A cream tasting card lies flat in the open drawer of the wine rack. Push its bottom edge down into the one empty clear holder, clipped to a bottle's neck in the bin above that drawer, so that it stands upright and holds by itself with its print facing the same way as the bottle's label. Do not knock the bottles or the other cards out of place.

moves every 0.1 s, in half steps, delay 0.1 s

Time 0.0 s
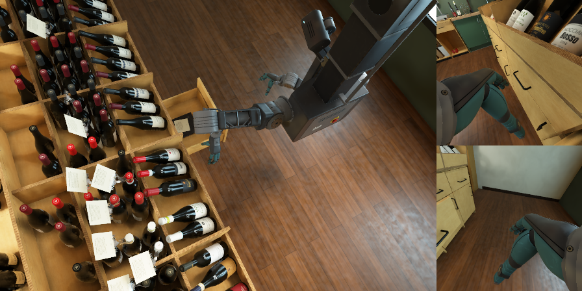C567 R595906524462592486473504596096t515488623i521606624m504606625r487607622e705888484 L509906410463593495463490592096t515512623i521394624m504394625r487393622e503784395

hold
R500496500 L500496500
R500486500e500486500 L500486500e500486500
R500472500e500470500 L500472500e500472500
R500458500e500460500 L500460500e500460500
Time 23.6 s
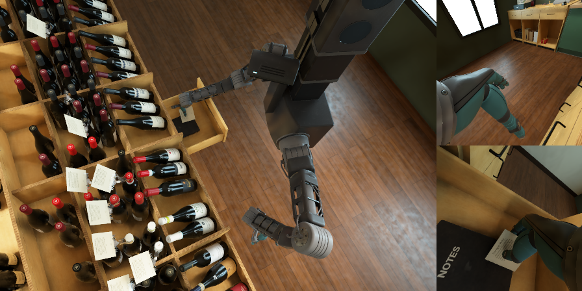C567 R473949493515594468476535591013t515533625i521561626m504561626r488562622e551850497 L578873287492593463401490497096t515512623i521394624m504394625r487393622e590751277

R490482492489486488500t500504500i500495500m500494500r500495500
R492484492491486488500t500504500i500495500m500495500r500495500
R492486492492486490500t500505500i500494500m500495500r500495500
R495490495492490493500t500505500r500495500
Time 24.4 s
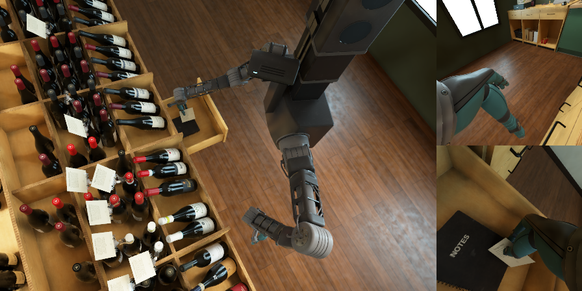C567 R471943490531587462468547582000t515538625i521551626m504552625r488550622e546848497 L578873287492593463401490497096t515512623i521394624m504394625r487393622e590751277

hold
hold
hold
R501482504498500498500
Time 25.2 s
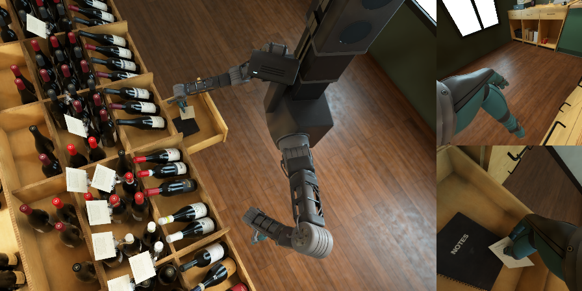C567 R472936492533586460468550580000t515540624i520554625m504552625r488549621e549848501 L578873287492593463401490497096t515512623i521394624m504394625r487393622e590751277

R484406538480498504500
R476404542479496509500
R471404543480496511500
R467406544482498510500
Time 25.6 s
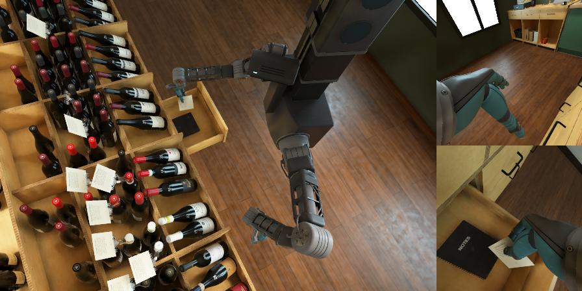C567 R468916500530581449464559573000t515540624i520554625m504552625r488549621e553846510 L578873287492593463401490497096t515512623i521394624m504394625r487393622e590751277

R465408546482498512500
R463408547481498514500e487476536
R463410547481498516500
R465408546483498516500
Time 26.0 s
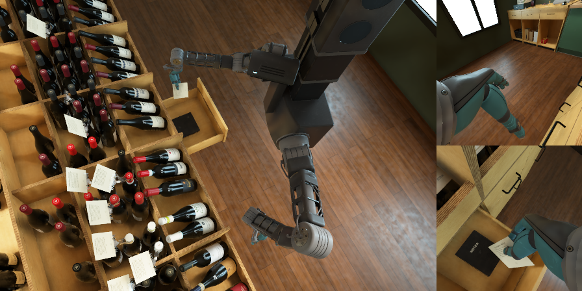C567 R460895509524575439457565563000t515540624i520554625m504552625r488549621e551842518 L578873287492593463401490497096t515512623i521394624m504394625r487393622e590751277

R469408546483498516500
R469408546483498518500
R471408545481498518500
R475406544481498518500
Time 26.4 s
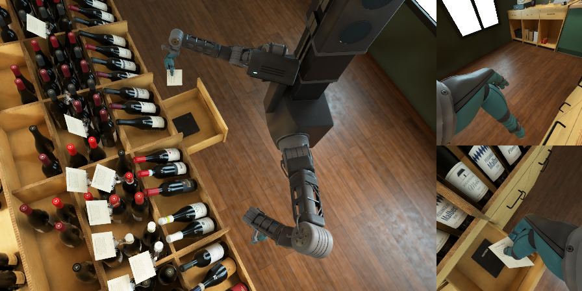C567 R453875519515569430448566554000t515540624i520554625m504552625r488549621e547836523 L578873287492593463401490497096t515512623i521394624m504394625r487393622e590751277

R477406546482498520500
R479406545482500520500
R479406545482500520500
R481404545482500522500
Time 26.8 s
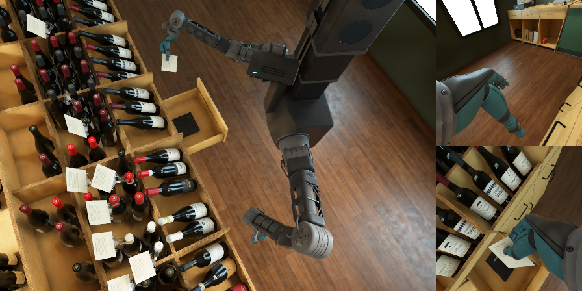C567 R447854529506561421438564544000t515540624i520554625m504552625r488549621e543831527 L578873287492593463401490497096t515512623i521394624m504394625r487393622e590751277

R483404543483500524500
R487404544483500524500
R489404543483500524500
R491404543483502526500
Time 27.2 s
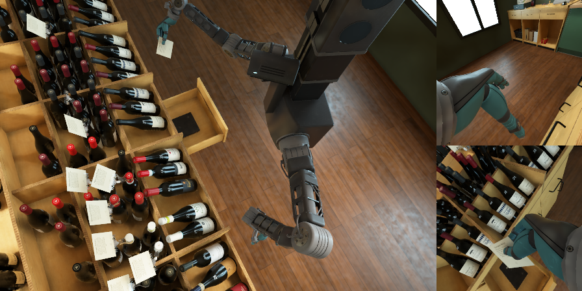C567 R443832538497550413427558536000t515540624i520554625m504552625r488549621e538824530 L578873287492593463401490497096t515512623i521394624m504394625r487393622e590751277

R493404542483502526500
R495404542483502526500
R497404542481502527500
R500412537483502526500
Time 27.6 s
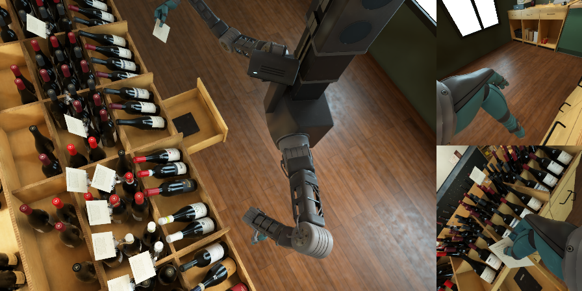C567 R441810547487537408417546530000t515540624i520554625m504552625r488549621e533816533 L578873287492593463401490497096t515512623i521394624m504394625r487393622e590751277

R501420533485502524500
R502434526486502521500
R501450522489502517500
R501474512
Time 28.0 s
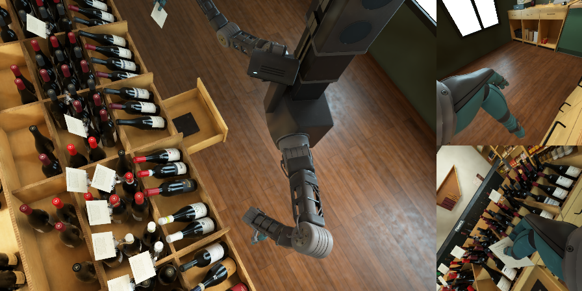C567 R440792555480522404410534526000t515540624i520554625m504552625r488549621e530810535 L578873287492593463401490497096t515512623i521394624m504394625r487393622e590751277

R501490504498500502500
hold
hold
B503501503
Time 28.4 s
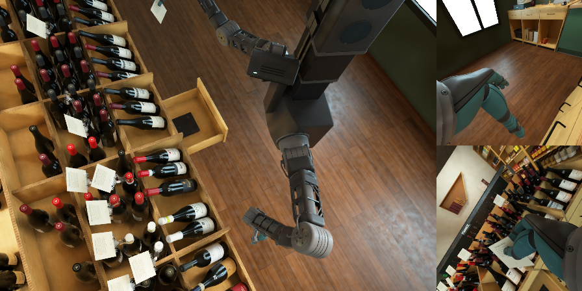C567 R440788556479519404409531526000t515540624i520554625m504552625r488549621e529808536 L578873287492593463401490497096t515512623i521394624m504394625r487393622e590751277

B510504511
B521507524
B533511536
B543514547
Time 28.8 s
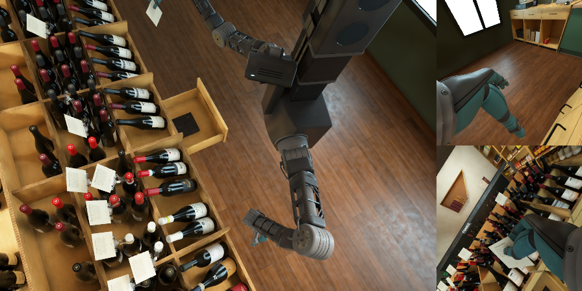C567 R432789549483519403408531523000t515540624i520554625m504552625r488549621e521808531 L580873284494593463401490493096t515512623i521394624m504394625r487393622e590751275

B551515555
B557515561
B562513565
B564509566
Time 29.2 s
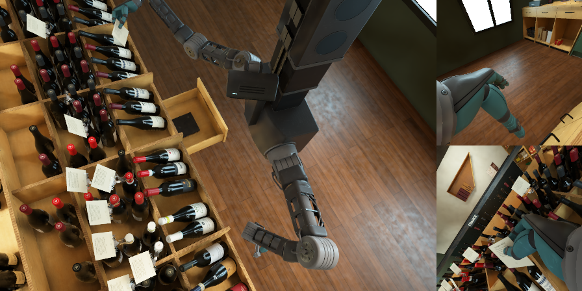C567 R392788511498519402405531508000t515540624i520554625m504552625r488549621e484808508 L581873274499593463403490477096t515512623i521394624m504394625r487393622e593751266

B562506565
B558503561
B552500555
B544498546
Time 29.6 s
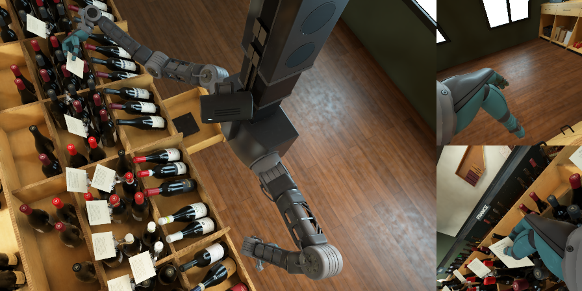C567 R350788461518519403406531489000t515540624i520554625m504552625r488549621e441808477 L581873265507593463409490459096t515512623i521394624m504394625r487393622e596751261

B533497535
R502502502 B522498524
B510499512
hold
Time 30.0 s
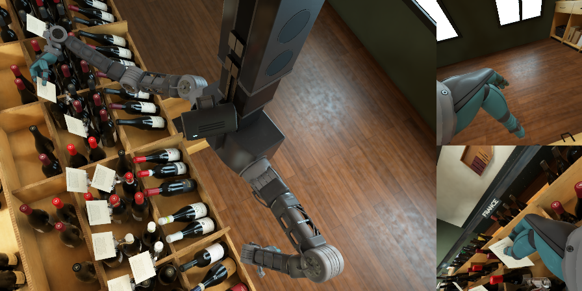C567 R330788431529519406408531478000t515540624i520554625m504552625r488549621e418808457 L581873263511593464415490449096t515512623i521394624m504394625r487393622e597751260

hold
hold
hold
hold
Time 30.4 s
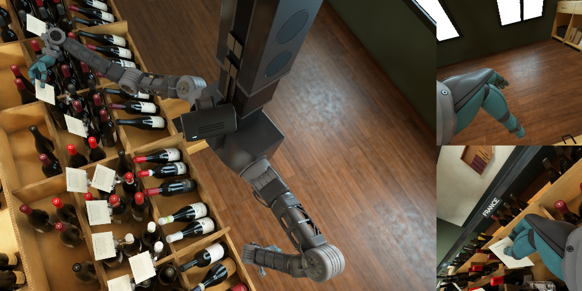C567 R330788430529519406408531478000t515540624i520554625m504552625r488549621e417808456 L582873263511593464415490448096t515512623i521394624m504394625r487393622e597751260

hold
hold
R502508508498500500500
R504518518496502499500
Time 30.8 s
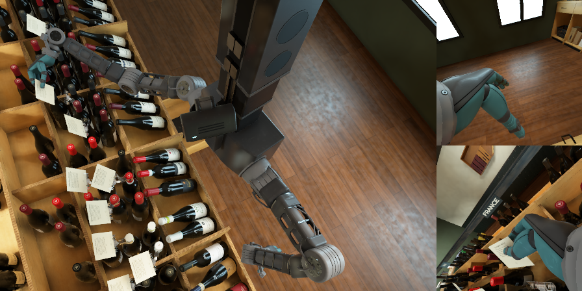C567 R329788430529519406408531478000t515540624i520554625m504552625r488549621e417808456 L582873263511593464415490448096t515512623i521394624m504394625r487393622e597751260

R507526523496502499500
R507528525496502499500
R507526521494504499500
R507524515
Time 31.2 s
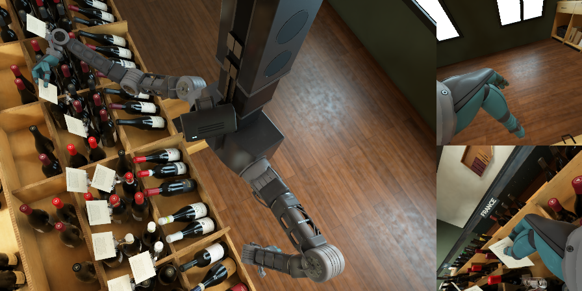C567 R331793435528516405407531478000t515540624i520554625m504552625r488549621e419811457 L582873263511593464415490448096t515512623i521394624m504394625r487393622e597751260

R508520508496502499500
R508514507496502499500
R505508503
hold
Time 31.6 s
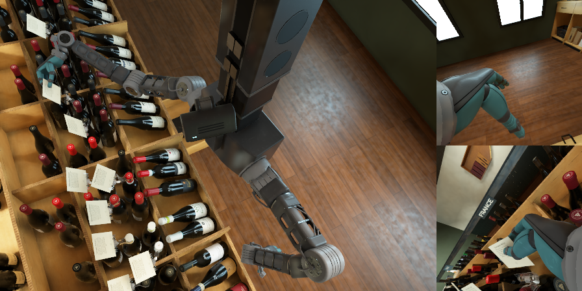C567 R332797437526512404407531479000t515540624i520554625m504552625r488549621e422815458 L582873263511593464415490448096t515512623i521394624m504394625r487393622e597751260

hold
R502504500
R504508499502500502500
R506508501
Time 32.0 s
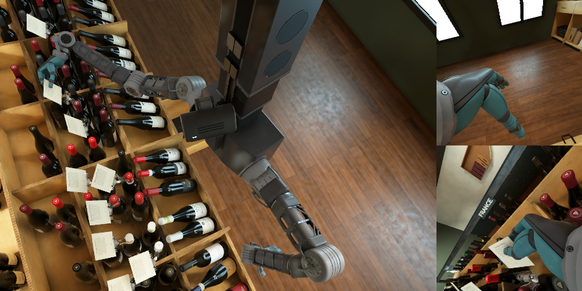C567 R333798437526512404407531479000t515540624i520554625m504552625r488549621e422816458 L582873263511593464415490448096t515512623i521394624m504394625r487393622e597751260

R506504501
R506500501
R506498501
R506498501
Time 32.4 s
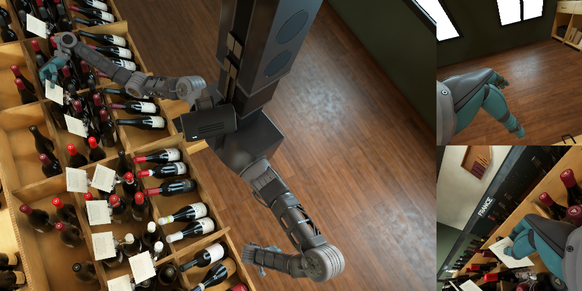C567 R334799437525513404407530479000t515540624i520554625m504552625r488549621e423817458 L582873263511593464415490448096t515512623i521394624m504394625r487393622e597751260

R504498501
R504498501
R504500501
R504502501
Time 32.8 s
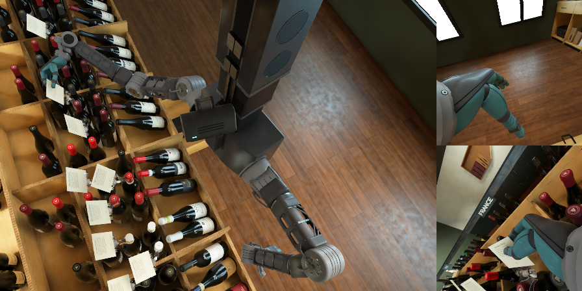C567 R335799438525513404407530479000t515540624i520554625m504552625r487549621e424818458 L582873263511593464415490448096t515512623i521394624m504394625r487393622e597751260

R504504501
R502506502502500500500
R502508500504498501500
R502506498506496501500
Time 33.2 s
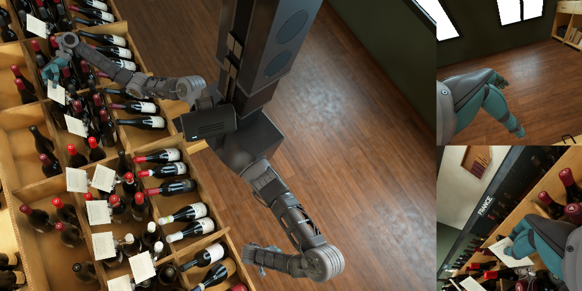C567 R336800438526514404407530479000t515540624i520554625m504552625r487549622e424819458 L582873263511593464415490448096t515512623i521394624m504394625r487393622e597751260

R501506496506496501500
R501506496507496503500
R502506498507498503500
R502504498504498501500
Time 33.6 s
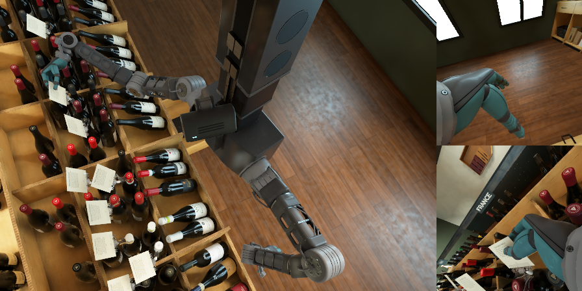C567 R336801437528519406407530478000t515540624i520554625m504552625r488549621e424818458 L582873263511593464415490448096t515512623i521394624m504394625r487393622e597751260

R502504500
hold
hold
R502502498
hold
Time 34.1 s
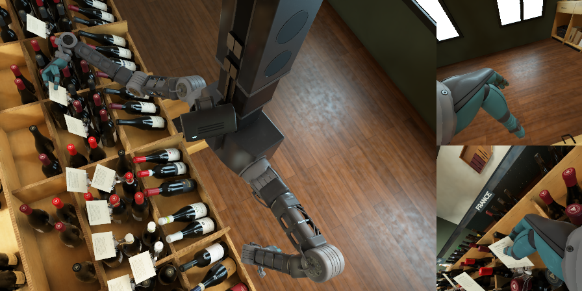C567 R336802437529521407407530478000t515540624i520554625m504552625r488549621e424818459 L582873263511593464415490448096t515512623i521394624m504394625r487393622e597751260

hold
R502502500
R502504500
R502504500
R502504500
hold
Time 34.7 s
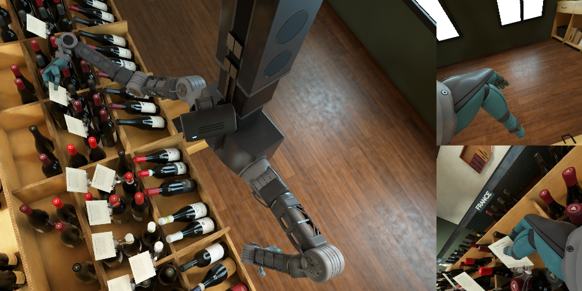C567 R337802437529520406407530478000t516540624i520554625m504552625r488549621e424818459 L582873263511593464415490448096t515512623i521394624m504394625r487393622e597751260

hold
Rt498502499m500499499
R500502500t499501500i500499500
R499500504t500499500i500501500m500501500r500501500
R497498513t500497500i500504500m500504500r500504500
R493494526t500495500i500506500m500506501r500506500
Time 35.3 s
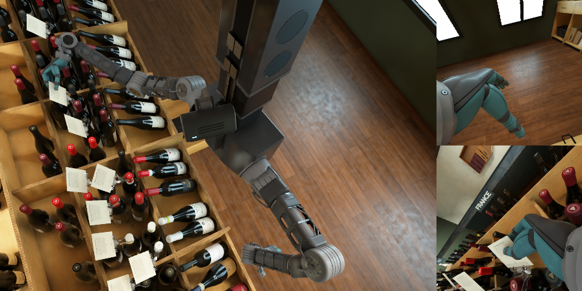C567 R336802438529520407407530478000t516539624i521555625m504552625r488549621e424818459 L582873263511593464415490448096t515512623i521394624m504394625r487393622e597751260

R488488539t500483500i500516500m500516500r500520501
R485484552t500482500i500517500r500523501
R484478559m500514500r500518500
R493466561t499493500m500509500r500509499
